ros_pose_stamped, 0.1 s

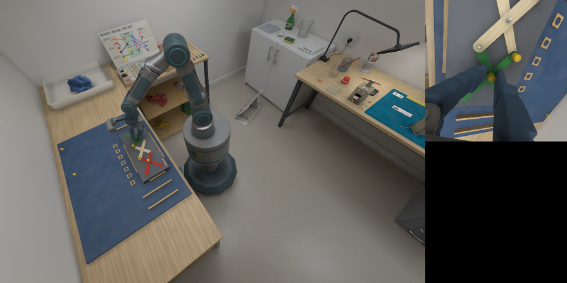R 443 -138 896, 29 -1 -96, 96 -1 29, 20. Base. Camera 406 668 1778, -31 -46 -83, -81 59 -2
pose: {position: {x: 0.4426, y: -0.1382, z: 0.8956}, orientation: {x: 0.703, y: 0.696, z: 0.103, w: 0.107}}
gripper: {position: 0.0203}
base: {forward: 0.0000, left: 0.0000, turn_left: 0.000}

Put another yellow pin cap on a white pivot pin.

pose: {position: {x: 0.4429, y: -0.1379, z: 0.8957}, orientation: {x: 0.703, y: 0.695, z: 0.103, w: 0.107}}
gripper: {position: 0.0278}
base: {forward: 0.0001, left: 0.0000, turn_left: 0.000}
